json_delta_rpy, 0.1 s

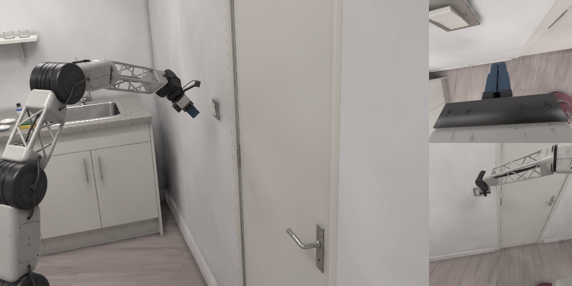R 773 671 1211, 62 0 -78, 0 -100 0, 0. Camera 275 -1430 1823, 25 91 -33, 96 -29 -6

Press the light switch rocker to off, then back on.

{"arm": {"position": {"x": 7.4, "y": 17.4, "z": -0.9}, "grip": 0.05}}
